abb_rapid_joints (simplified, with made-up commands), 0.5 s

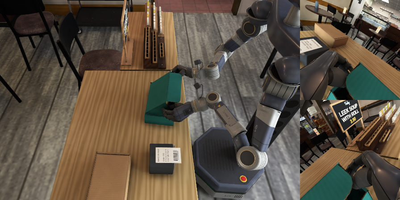R joints 47 26 -106 111 -40 -88 147, 488 -82 927, 79 36 -50, 42 -91 1, 0, tips 18 39 123, 21 54 125, 5 53 125, -11 47 120, -28 51 110. L joints 64 45 -118 116 -28 -74 152, 502 136 928, 73 -46 -50, -54 -84 -2, 0, tips 17 -43 123, 20 -58 125, 2 -55 125, -12 -50 121, -28 -53 110. Torso joints 585. Base. Camera 530 861 1843, 5 -65 -76, -100 -7 0
T_ROB_R: MoveAbsJ [47.3,26.5,-106.1,110.6,-40.0,-87.8,146.7], v10, fine, tool0;
T_ROB_R: g_MoveTo 0.0;
T_ROB_R: Set_thumb [17.5,39.4,123.4];
T_ROB_R: Set_index [20.8,53.9,125.4];
T_ROB_R: Set_middle [5.5,52.8,124.8];
T_ROB_R: Set_ring [-11.3,46.7,119.8];
T_ROB_R: Set_little [-27.9,50.5,109.6];
T_ROB_L: MoveAbsJ [64.3,44.5,-118.2,115.6,-27.7,-73.5,152.1], v10, fine, tool0;
T_ROB_L: g_MoveTo 0.0;
T_ROB_L: Set_thumb [17.2,-42.7,123.3];
T_ROB_L: Set_index [19.9,-57.7,125.2];
T_ROB_L: Set_middle [2.0,-55.2,124.9];
T_ROB_L: Set_ring [-12.0,-49.6,120.7];
T_ROB_L: Set_little [-27.9,-53.2,109.5];
Set_torso [585.5];
Set_base [0.0,0.0,0.0];

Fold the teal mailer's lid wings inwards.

T_ROB_R: MoveAbsJ [48.4,27.1,-106.6,111.0,-38.0,-86.8,146.0], v10, fine, tool0;
T_ROB_R: g_MoveTo 0.3;
T_ROB_R: Set_thumb [17.8,75.2,103.5];
T_ROB_R: Set_index [18.8,28.8,112.4];
T_ROB_R: Set_middle [4.4,43.8,119.3];
T_ROB_R: Set_ring [-11.2,45.7,119.2];
T_ROB_R: Set_little [-27.8,51.3,109.6];
T_ROB_L: MoveAbsJ [65.3,45.8,-118.4,115.8,-25.1,-71.6,151.6], v20, fine, tool0;
T_ROB_L: g_MoveTo 5.0;
T_ROB_L: Set_thumb [17.0,-38.9,123.0];
T_ROB_L: Set_index [20.0,-61.6,124.6];
T_ROB_L: Set_middle [2.0,-59.1,124.7];
T_ROB_L: Set_ring [-12.1,-53.0,121.0];
T_ROB_L: Set_little [-27.9,-57.3,109.5];
